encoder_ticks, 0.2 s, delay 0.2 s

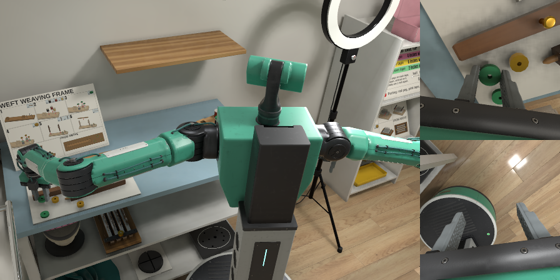R joints 0 80 -24 137 -115 82 -120, 336 -371 7, 0 0 -100, -16 -99 0, 76. L joints 83 124 -104 88 95 -70 -47, 128 824 45, 1 0 -100, -16 -99 -1, 30. Torso joints 575. Base. Camera -1032 308 1151, 81 -9 -58, -7 -100 5
2052,2957,1774,3603,744,2976,683,76,2994,3462,866,3045,3129,1251,1512,30,575,0,0,2048

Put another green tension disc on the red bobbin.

2052,2958,1775,3603,745,2976,684,76,2957,3483,967,3217,3107,1190,1671,0,574,0,0,2048
